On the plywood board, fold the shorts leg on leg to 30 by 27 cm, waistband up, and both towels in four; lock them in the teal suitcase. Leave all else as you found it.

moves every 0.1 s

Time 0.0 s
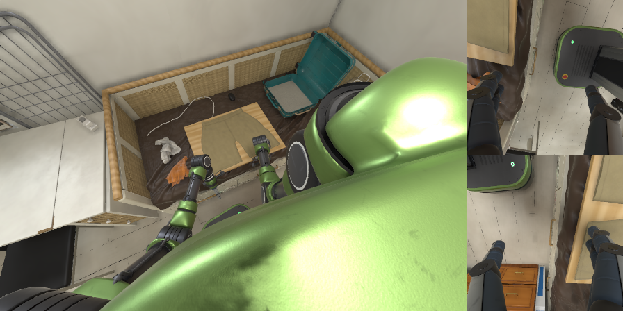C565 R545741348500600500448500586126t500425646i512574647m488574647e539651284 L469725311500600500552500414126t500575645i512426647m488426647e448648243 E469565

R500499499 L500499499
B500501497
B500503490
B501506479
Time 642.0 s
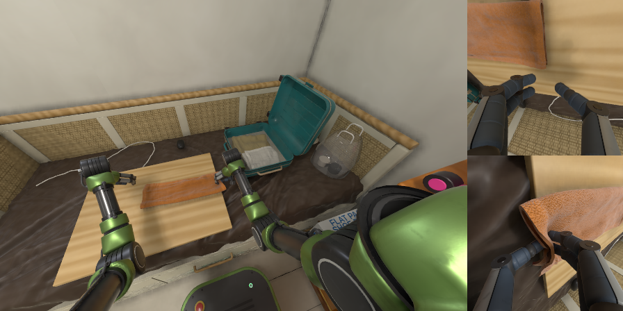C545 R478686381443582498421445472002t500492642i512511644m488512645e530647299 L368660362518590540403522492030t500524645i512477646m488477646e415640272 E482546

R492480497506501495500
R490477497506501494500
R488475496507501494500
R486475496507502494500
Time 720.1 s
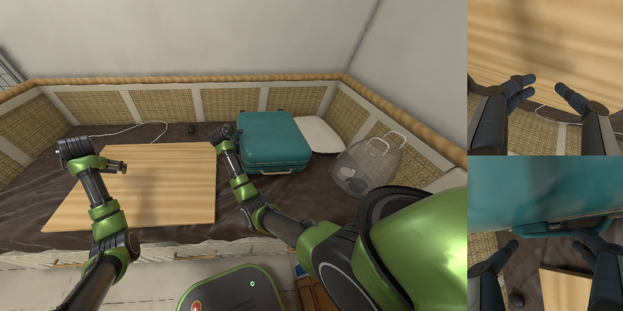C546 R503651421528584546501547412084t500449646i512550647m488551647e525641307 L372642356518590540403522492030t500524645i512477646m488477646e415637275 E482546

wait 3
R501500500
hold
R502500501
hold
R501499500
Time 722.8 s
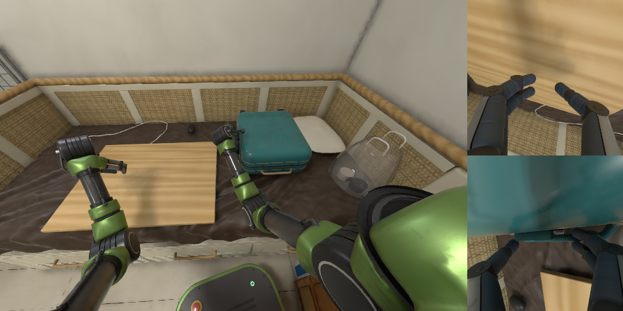C546 R505651423528584546501547412084t500449646i512550647m488551647e526640308 L372642357518590540403522492030t500524645i512477646m488477646e415637275 E482546

R501499503
R501499503
R502499503
R502499503
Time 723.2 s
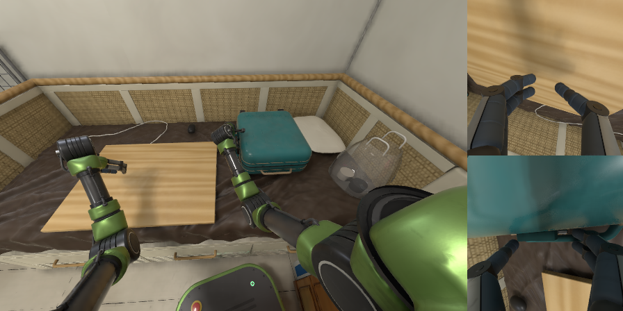C546 R505651424528584546501547412084t500449646i512550647m488551647e525640309 L372642357518590540403522492030t500524645i512477646m488477646e415637275 E482546

R501499503
hold
R500499502
R500499502
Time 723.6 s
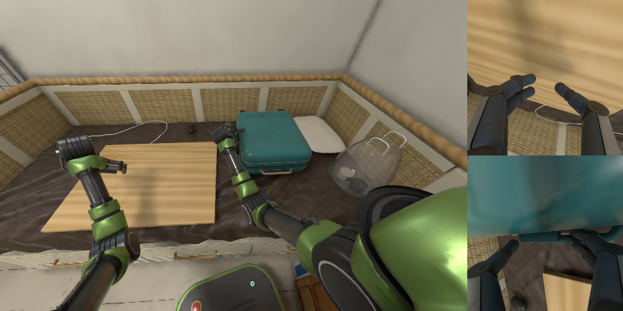C546 R505651425528584546501547412084t500449646i512550647m488551647e525639310 L372642356518590540403522492030t500524645i512477646m488477646e415637275 E482546

R500499503
R500499503
R501499503
R501499503
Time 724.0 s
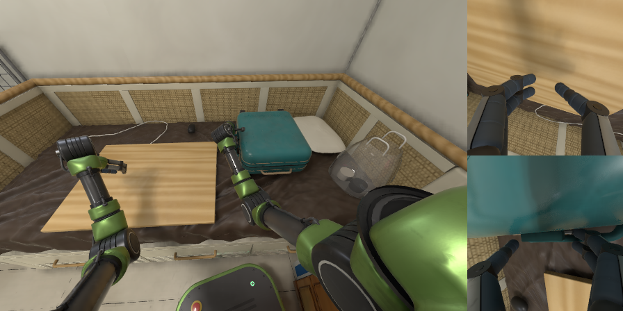C546 R505651426528584546501547412085t500449646i512552647m488551647e525639310 L372642357518590540403522492030t500524645i512477646m488477646e415637275 E482546

hold
R500500503i500497500
R500500503
R500500503i500495500
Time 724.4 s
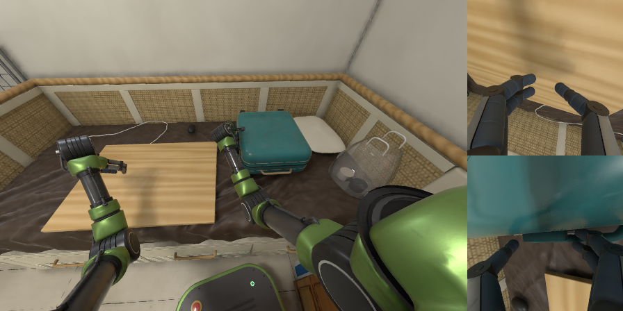C546 R505651427529584545501547412087t500449646i512555646m488551647e525638311 L372642357518590540403522492030t500524645i512477646m488477646e415638275 E482546

R500500503i500494500
R500500504i500492501
R500499504i500491501
R500499504i500489501
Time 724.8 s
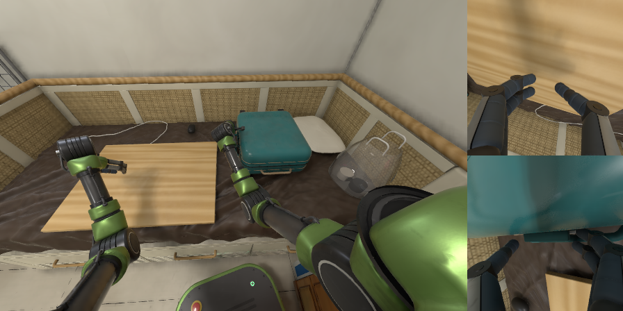C546 R505651428529585545501547412087t500449646i512556646m488551647e525637312 L372642357518590540403522492030t500524645i512477646m488477646e415638275 E482546

R500500504i500488501
R501500504i500487501
Ri500487501
R501499502i500487501
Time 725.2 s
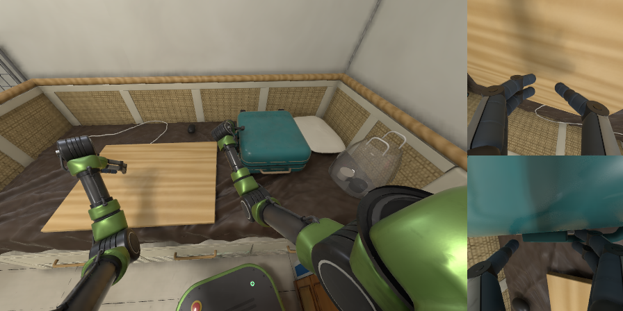C546 R505651429528585545501547412086t500449646i512553646m488551647e525637313 L372642357518590540403522492030t500524645i512477646m488477646e415637275 E482546

Ri500487501
Ri500487501
hold
Ri500486501
